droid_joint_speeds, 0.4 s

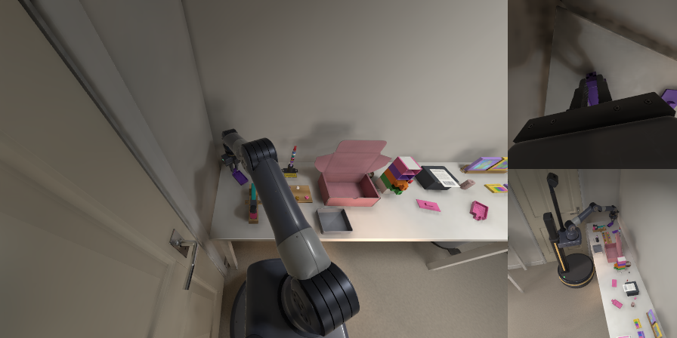R joints -24 76 34 0 70 -13, 654 265 31, 0 0 -100, 60 -80 0, 19. Torso joints 529. Base. Head 0 49. Camera 18 154 752, 66 0 -75, 0 -100 0

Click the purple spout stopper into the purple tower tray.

[0.00, 0.03, -0.01, 0.00, -0.01, 0.00, 1.00, -0.001, 0.000, 0.000, 0.000, 0.00, 0.00]
